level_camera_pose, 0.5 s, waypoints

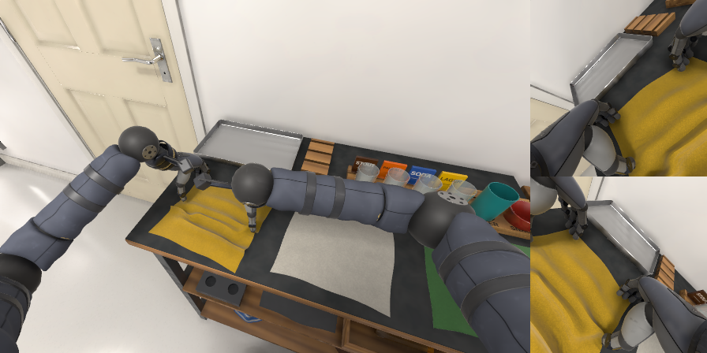R -22 501 354, -2 99 -10, 16 11 98, 72, tips 15 3 124, 21 90 125, 4 91 126, -13 91 121, -28 92 108. L -199 500 443, -5 99 -10, -49 -11 -87, 72, tips 15 -3 124, 21 -90 125, 4 -90 125, -13 -90 122, -28 -92 108. Base. Head 7 46. Camera 522, 0 72 70, 100 0 0
R494625339498599490516511598072t500500500i500500500m500500500r500500500l500500500 L450625361495599490451489413072t500500500i500500500m500500500r500500500l500500500 B500500500 E500500

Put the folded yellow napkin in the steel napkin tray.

R494626339498599490516511598072t500501500 L450626361495599490451489413072
